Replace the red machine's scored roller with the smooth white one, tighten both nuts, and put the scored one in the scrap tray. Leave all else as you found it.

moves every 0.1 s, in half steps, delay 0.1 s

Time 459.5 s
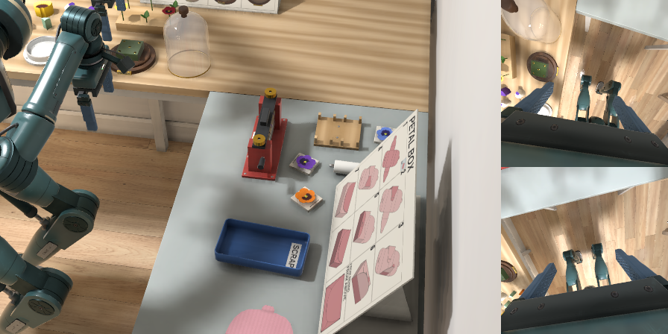C547 R416764548501600500483500401110e385742487 L415761618499600499484499401110e372712680

hold
R500496500 L500496500
R500484500e500484500 L500484500e500484500
R500468500e500468500 L500468500e500468500
R500454500e500456500 L500454500e500456500
R500446500e499452502 L500446500e499454497
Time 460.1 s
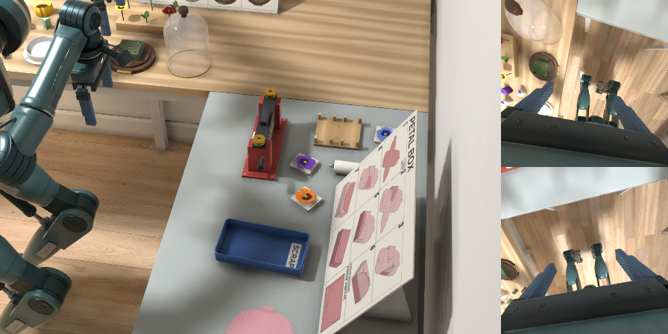C547 R416758548501600500483500401110e385737487 L415755618499600499484499401110e372706679

R500448500e499452502 L500450500e498454499
R500454500e500456500 L500456500e498456499
R500458500e500456500 L500458500e500456500
R500458500e500456500 L500456500e500456500
R500458500e500458500 L500458500e500458500
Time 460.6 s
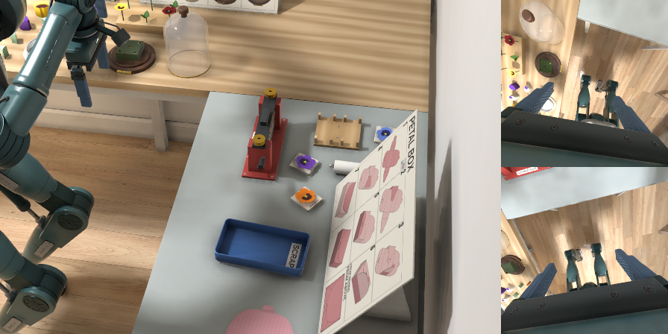C547 R416746548501600500483500401110e385725487 L415742617499600499484499401110e372695679

R500460500e500460500 L500460500e500458500
R500460500e500460500 L500460500e500458500
R500464500e501460498 L500464500e501460503
R500474500e500468496 L500474500e503466503
hold
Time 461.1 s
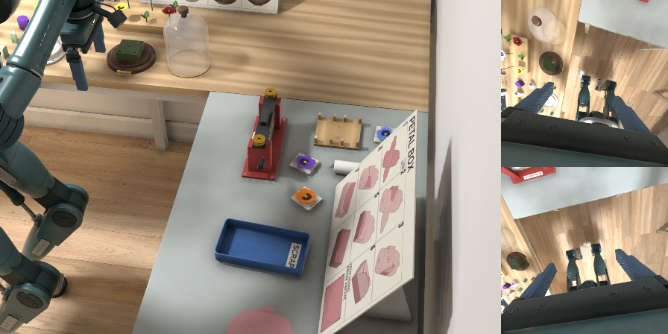C547 R416736548501600500483500401110e385715487 L415733617499600499484499401110e372684679

hold
hold
hold
hold
B501500500
R500500500 B507498498
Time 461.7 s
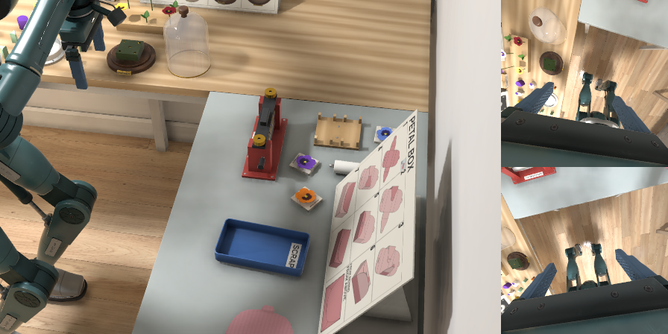C547 R416736548501600500483500401110e385714487 L415733618499600499484499401110e372684680

B517494495
B529490492
B539487489
B547484487
B554482485
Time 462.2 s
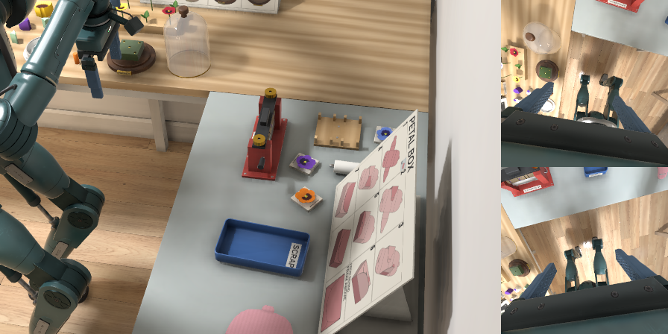C547 R429736537501600500480500402110e396714477 L430732607499600499481499402110e390684670

B560480484
B564478483
B566477482
B566477481
B566477481
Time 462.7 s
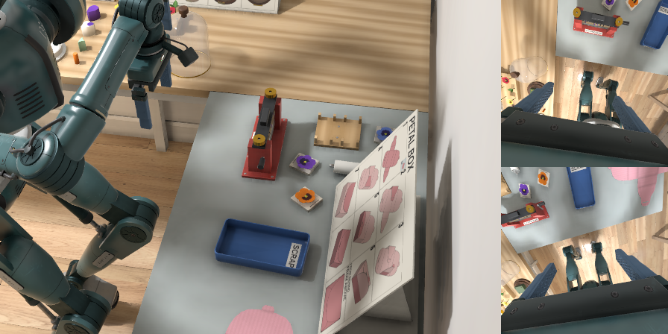C547 R456736513501600500474500403110e420714455 L462732583499600500475499403110e426684648

B561479483
B557481485
B551483486
B544485488
B535488490
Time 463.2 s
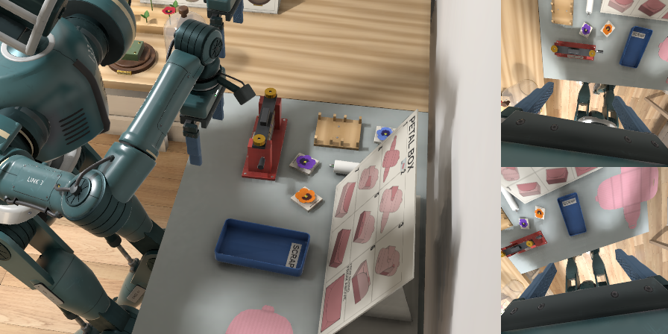C547 R479736491501600500469500405110e439714435 L488733560499600500469499405110e455684628

B524492493
B513496496
hold
hold
hold
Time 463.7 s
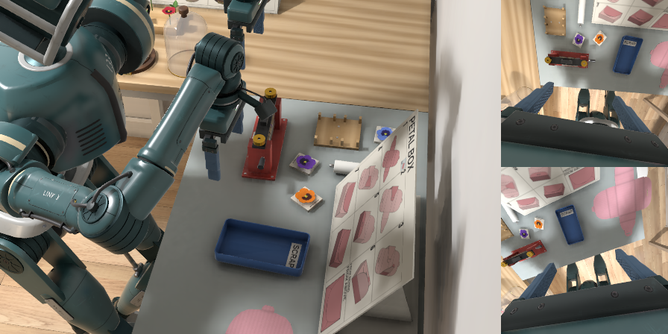C547 R484736486501600500468500405110e444714431 L494733555499600500468499405110e462684623

hold
hold
hold
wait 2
L501500503
L503500508
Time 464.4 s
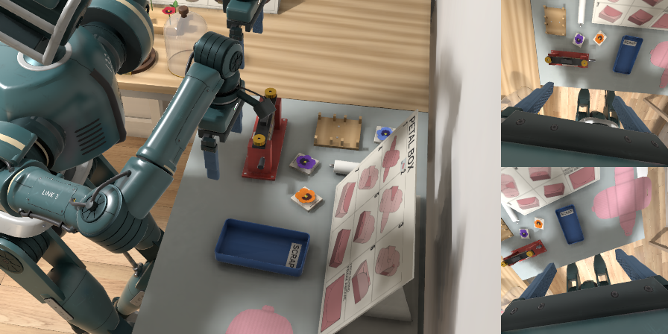C547 R484736486501600500468500405110e444714431 L494732555499600500468499405110e462684623

L507498516499498497500
L511496526497496497500e485502518
L514496536498494495500e478502524
L517494543498494495500e476506529
L520496553498494495500e474510535
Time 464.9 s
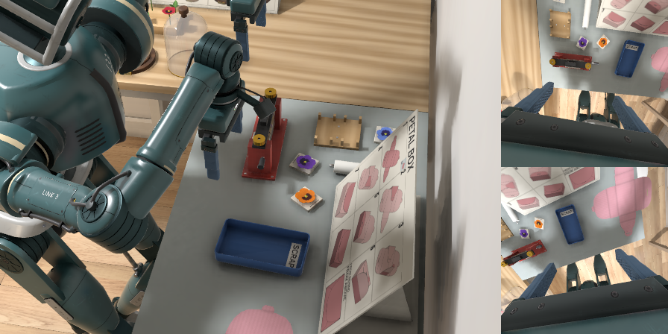C547 R484736486501600500468500405110e444714431 L497732562502600498472499404110e458685628

L521498562495494496500e470514540
L519502567493494495500e466520545
L519504574493494495500e464526548
L517510577493494495500e465534551
L513516578493496497500e465540551
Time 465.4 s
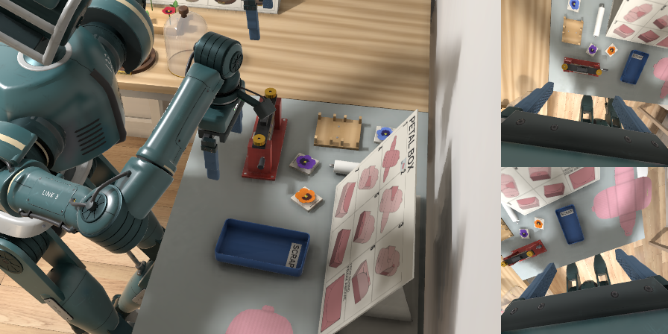C547 R484736486501600500468500405110e444714431 L502732580507599492477494403110e449691640

L510526575490498498500e467548552
L507534569490500498500e470554549
L506542562487504499500e474560546
L503550553487508501500e480566541
L503558542487512501500e489574539
